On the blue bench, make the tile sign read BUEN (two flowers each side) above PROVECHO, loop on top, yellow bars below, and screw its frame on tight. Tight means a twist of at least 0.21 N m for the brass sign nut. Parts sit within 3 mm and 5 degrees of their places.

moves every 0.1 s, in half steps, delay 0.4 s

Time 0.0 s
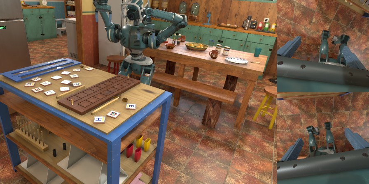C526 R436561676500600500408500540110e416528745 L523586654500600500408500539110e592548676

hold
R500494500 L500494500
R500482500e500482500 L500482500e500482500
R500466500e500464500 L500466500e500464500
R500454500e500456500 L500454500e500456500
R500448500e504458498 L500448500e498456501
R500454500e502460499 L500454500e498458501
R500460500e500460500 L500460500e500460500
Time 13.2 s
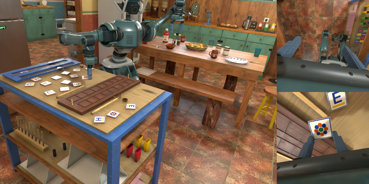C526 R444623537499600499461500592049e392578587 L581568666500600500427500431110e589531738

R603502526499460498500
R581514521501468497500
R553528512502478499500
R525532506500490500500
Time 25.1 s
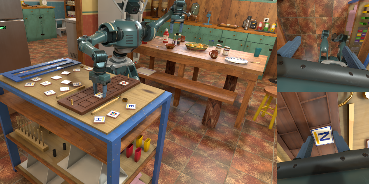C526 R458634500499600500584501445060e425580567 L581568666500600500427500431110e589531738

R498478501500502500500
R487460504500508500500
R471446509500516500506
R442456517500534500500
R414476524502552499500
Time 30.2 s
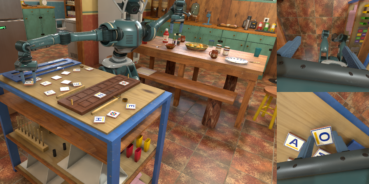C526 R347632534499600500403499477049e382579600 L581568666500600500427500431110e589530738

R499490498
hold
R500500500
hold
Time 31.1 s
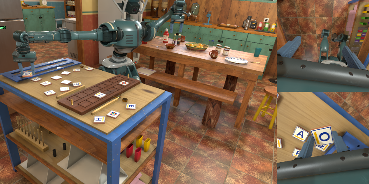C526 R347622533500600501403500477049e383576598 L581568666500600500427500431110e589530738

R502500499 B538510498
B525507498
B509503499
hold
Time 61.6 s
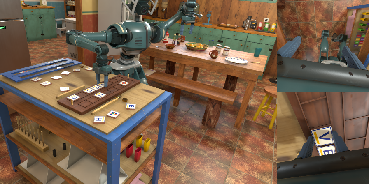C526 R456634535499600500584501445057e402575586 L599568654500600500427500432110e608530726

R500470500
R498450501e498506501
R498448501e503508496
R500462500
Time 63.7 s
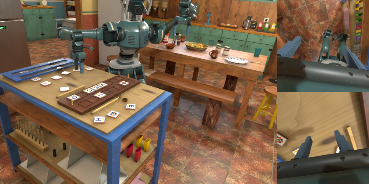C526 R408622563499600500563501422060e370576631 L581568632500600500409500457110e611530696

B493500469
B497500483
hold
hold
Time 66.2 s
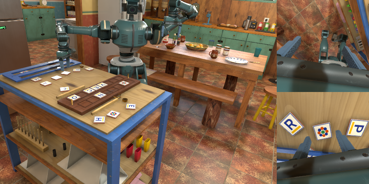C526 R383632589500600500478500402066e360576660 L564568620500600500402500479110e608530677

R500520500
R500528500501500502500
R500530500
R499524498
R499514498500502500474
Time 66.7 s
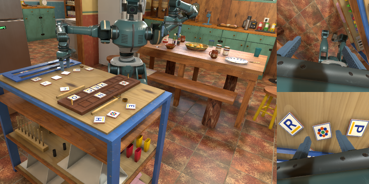C526 R383634589500600500477500403066e360576660 L564568620500600500402500479110e608530677

R500506500
R501502502500500500500
hold
R500500500
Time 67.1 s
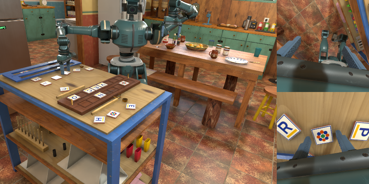C526 R383639589499600501477500403063e360576659 L564568620500600500402500479110e608530677

hold
R500498500
R500490500
R502476499
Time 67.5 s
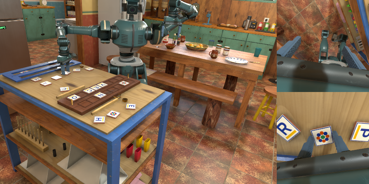C526 R383639589499600501477500403049e360576659 L564568620500600500402500479110e608530677

R512454497500496500500
R528436493500490500500
R559434485500482500500
R589444477500474500500
R610466469502466499500
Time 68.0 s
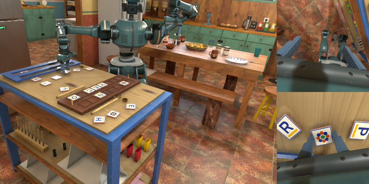C526 R384634589499600500478500402049e360576659 L564568620500600500402500479110e608530677

R622488468502462499500
R626498466500460500500e543504400 Le500500500
R626500466500460500500
R628498465499460498500
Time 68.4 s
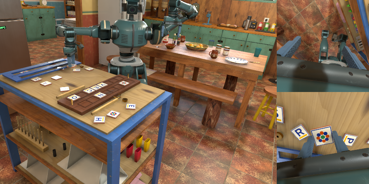C526 R402622584499600501497501400049e363578646 L564568620500600500402500479110e608530677

R627502468499460498500
R627500468499462498500
R627500468499462498500
R628500467498460501500e599494424
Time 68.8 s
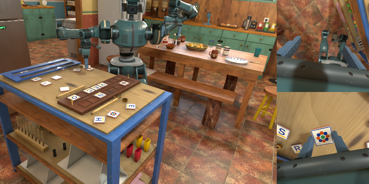C526 R430622576499600501528501404049e374579623 L564568620500600500402500479110e608530677

R626500466498460501500
R626498466499462498500
R624500467499462498500
R614504469499464498500
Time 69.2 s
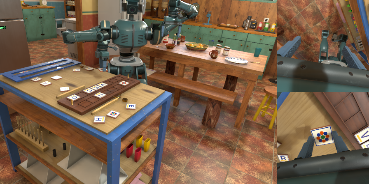C526 R458622568499600501555501417049e395579604 L564568620500600500402500479110e608530677

R598510473499470498500
R568522480497478499500
R539534488497488499500
R514534493499496498500
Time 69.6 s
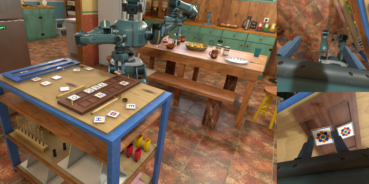C526 R485622561499600501577502436049e420578593 L564568620500600500402500479110e608530677

R503522496
R499508498
R500502500500500500500
hold
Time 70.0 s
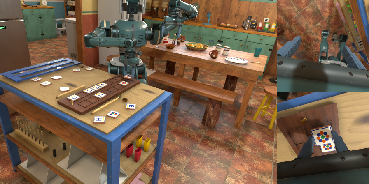C526 R496629558499600500584501445049e430581592 L564568620500600500402500479110e608530677

hold
R499506498
R498512496
R499512498
R499510498
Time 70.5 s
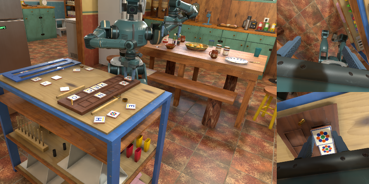C526 R496630558499600500584501445049e430581592 L564568620500600500402500479110e608530677

R499508498
R500508500
R500508500
R500506500
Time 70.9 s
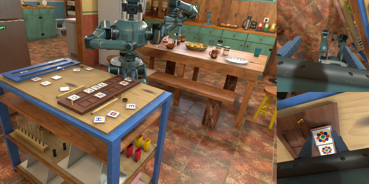C526 R496632558499600500584501445049e430582592 L564568620500600500402500479110e608530677

R500504500
R500504500
hold
hold
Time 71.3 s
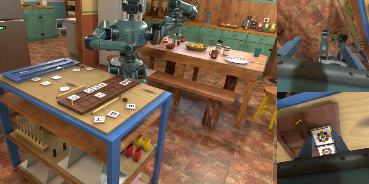C526 R495634557499600500584501445049e430583592 L564568620500600500402500479110e608530677

R498502501500500500511
hold
hold
hold
R502494499
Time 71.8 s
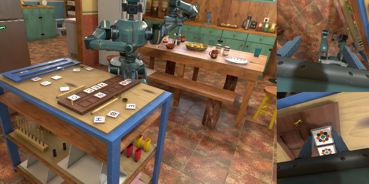C526 R495634557499600500584501445049e430583592 L564568620500600500402500479110e608530677

R500486500
R495468503
R484448508500496500500
R462448518500492500506
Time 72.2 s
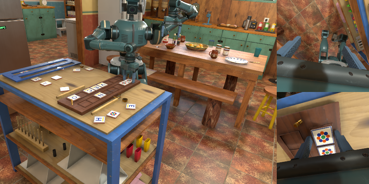C526 R495634558499600500584501445060e430583592 L564568620500600500402500479110e608530677

R436464533500486500500
R412484543500480500500
R397494549500476500500
R391500555503476501500
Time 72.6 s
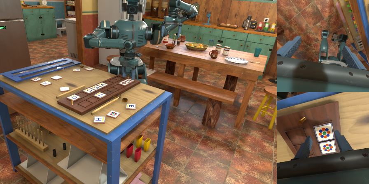C526 R491625560499600500585500448065e425579592 L564568620500600500402500479110e608530677

R387502556503474501500
R386502555501474502500
R386500555500474500500
R388502554502474499500
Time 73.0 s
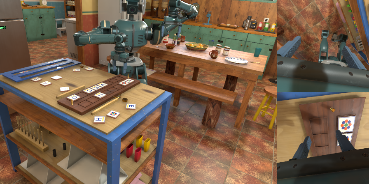C526 R470622570500600499593500462066e402579599 L564568620500600500402500479110e609530677

R389502556503476501500
R388502554501476502500
R388502554501474502500
R386500555502474499500
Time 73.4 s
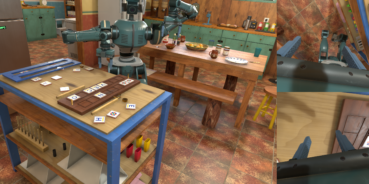C526 R448622581500600499598500479066e380580616 L564568620500600500402500479110e609531677

R386500555502474499500
R395504553501476502500
R406512545501478502500e480490614
R426526536500484500500e493498588
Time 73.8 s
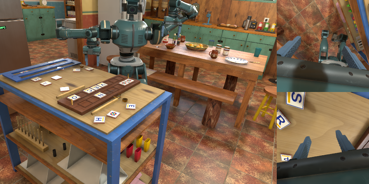C526 R421623595500600499600500500066e364578643 L564568620500600500402500479110e609530677

R453540523500490500500
R477542511501494502500
R491530504
R498516501
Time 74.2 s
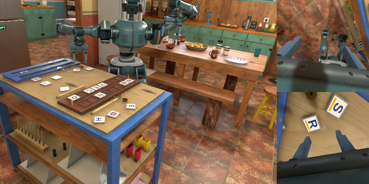C526 R402624604500600500599500515066e359576668 L564568620500600500402500479110e608531677

hold
hold
hold
R500508500
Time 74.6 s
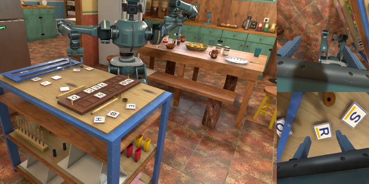C526 R397632607500600500598500519066e359575671 L564568620500600500402500479110e608531677

R500520500
R501528497
R501530497
R502522499
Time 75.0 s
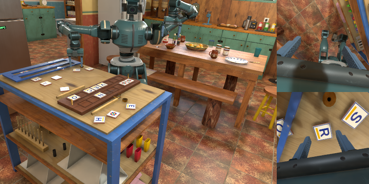C526 R397633607500600500598500519066e359575671 L564568620500600500402500479110e608531677

R500512500500502500474
R500506500
R500502500
hold
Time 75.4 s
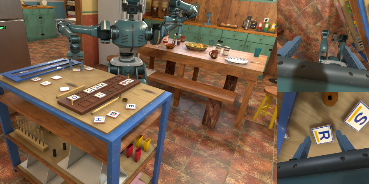C526 R397639607500600500598500519066e359574670 L564568620500600500402500479110e608531677

hold
hold
R500498500
R500490500
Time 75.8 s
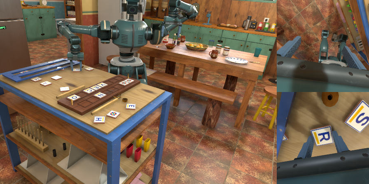C526 R398639607500600500598500518049e359574670 L564568620500600500402500479110e608531677

R502476499
R510454493500502500500
R523436484500506500500
R551436467500514500500
R576448450501522502500
R597470438501528502500
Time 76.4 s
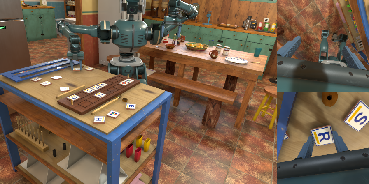C526 R398634606500600500599500517049e359575669 L564568620500600500402500479110e608531677

R608488430500532500500
R609498427499534498500e555510365
R609500427499534498500e568500374
R612498428500534500500e580502384
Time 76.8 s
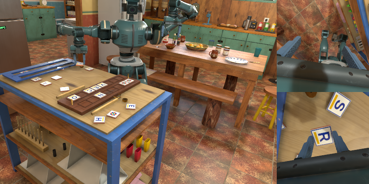C526 R414623596499600500600501502049e362577648 L564568620500600500402500479110e608531677

R612498428498534501500
R611500426497534499500
R607502428499532498500
R599504434499530498500
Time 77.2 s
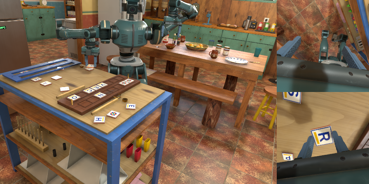C526 R435622581499600501598501479049e377579619 L564568620500600500402500479110e608531677

R585510441497526499500
R558524459497518499500
R533538475498510501500
R513534489
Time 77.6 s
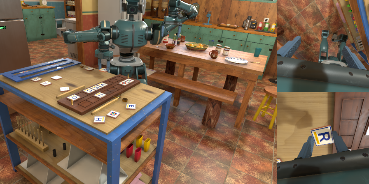C526 R459623566499600501590501456049e399580601 L564568620500600500402500479110e608531677

R503522496499502498500
R499510498
hold
hold
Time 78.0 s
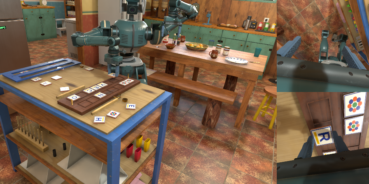C526 R470629558498600500584502446049e408582597 L564568620500600500402500479110e608531677

hold
R500506500
R500512500
R500514500500502500500
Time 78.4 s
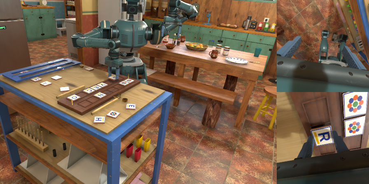C526 R470630558499600500584501445049e408583597 L564568620500600500402500479110e608531677

R500512500
R500510500
R500508500
R500506500
R500504500
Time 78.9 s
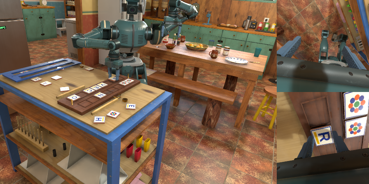C526 R470633558499600500583501444049e408584597 L564568620500600500402500479110e608531677

hold
hold
R500502500500500500511
hold
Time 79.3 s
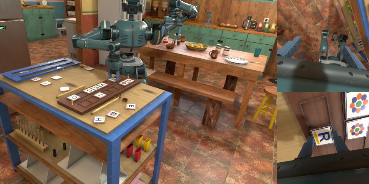C526 R470634558499600500583501444049e408584597 L564568620500600500402500479110e608531677

hold
hold
R500494500
R500484500
